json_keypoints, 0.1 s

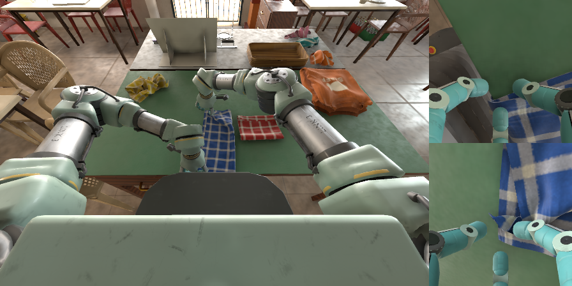R 662 37 829, 34 0 -94, -82 49 -30, 34, tips 0 -25 147, 21 12 147, -22 13 147. L 317 83 823, 0 5 -100, 100 10 0, 31, tips 0 24 147, 21 -12 147, -20 -12 147. Base. Head 0 58. Camera 96 1 1389, 53 0 -85, 0 -100 0
{"right": {"points": [620.7, 36.4, 941.5, 683.6, 23.5, 836.6, 639.7, 49.9, 820.8], "thumb": [0.0, -25.1, 146.6], "index": [21.2, 12.1, 146.8], "middle": [-21.5, 12.6, 146.6]}, "left": {"points": [317.4, 77.1, 943.3, 342.4, 85.6, 823.5, 291.4, 80.6, 823.5], "thumb": [0.0, 23.7, 146.7], "index": [20.5, -11.6, 146.9], "middle": [-20.4, -11.9, 146.8]}, "base": [0.0, 0.0, 0.000], "head": [-0.001, 1.012]}

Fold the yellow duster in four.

{"right": {"points": [631.5, 54.7, 941.6, 694.7, 41.7, 836.9, 650.6, 68.3, 820.9], "index": [21.3, 12.1, 146.8], "middle": [-22.1, 12.3, 146.5]}, "left": {"points": [317.4, 92.0, 943.1, 342.5, 100.4, 823.3, 291.5, 95.5, 823.2], "thumb": [0.0, 23.7, 146.6], "index": [20.6, -11.8, 146.8], "middle": [-19.9, -11.5, 147.0]}, "head": [-0.003, 1.010]}
